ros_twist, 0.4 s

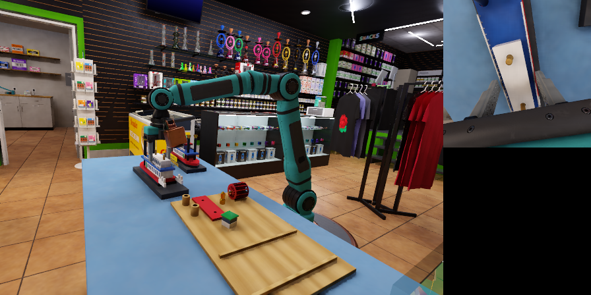R 769 -189 107, 0 0 -100, -100 0 0, 61. Camera 1092 627 344, -59 -78 -21, -80 59 7

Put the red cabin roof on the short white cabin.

twist: {linear: {x: -0.013, y: 0.072, z: 0.068}, angular: {x: 0.00, y: 0.00, z: -0.03}}
gripper: {position: 0.061}
